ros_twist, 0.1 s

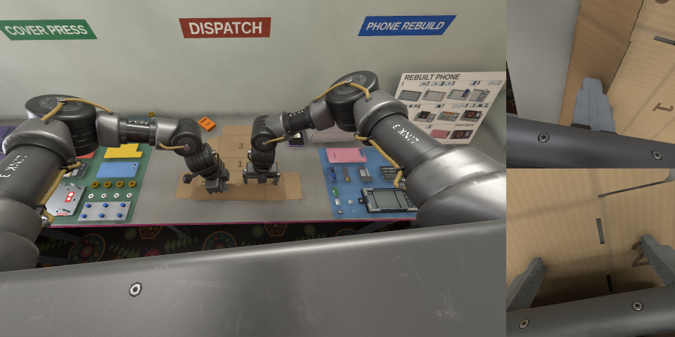R 460 -73 15, 1 0 -100, -8 -100 0, 110. L 428 70 55, -2 -21 -98, 100 -8 -1, 0. Base. Head -6 60. Camera 110 -8 732, 50 -5 -87, -10 -100 0

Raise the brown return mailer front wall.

right_twist: {linear: {x: 0.000, y: 0.000, z: 0.000}, angular: {x: 0.00, y: 0.00, z: 0.00}}
right_gripper: {position: 0.110}
left_twist: {linear: {x: -0.006, y: 0.004, z: 0.002}, angular: {x: 0.00, y: 0.00, z: 0.00}}
left_gripper: {position: 0.000}
cmd_vel: {linear: {x: 0.000, y: 0.000}, angular: {z: 0.00}}
head: {pan: 0.00, tilt: 0.00}
